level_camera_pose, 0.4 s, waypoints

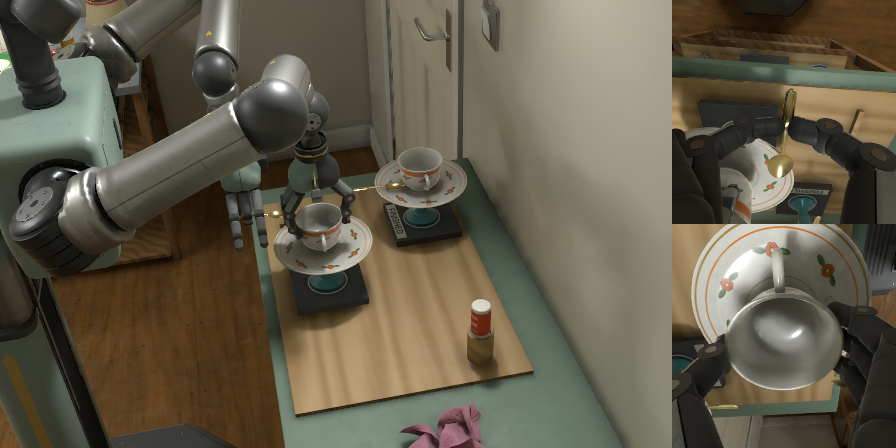R -110 981 1301, 0 100 0, -99 0 -16, 79, tips 0 -49 145, 23 42 146, 0 47 146, -23 41 147. L -252 1000 1350, 0 100 -1, -16 1 99, 2, tips 0 12 129, 23 -92 137, 0 -7 130, -23 -92 137. Base. Camera 1153, -5 61 79, 100 8 0
R472745575500600500401500484079t500500500i500500500m500500500r500500500 L437750588500600499484501599002t500500500i500500500m500500500r500500500 B500500500

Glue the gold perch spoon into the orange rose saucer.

R473745575497600503401498484064t500514500i500492499m500487499r500489499 L437750588500600499484501599001t500497498m500505497
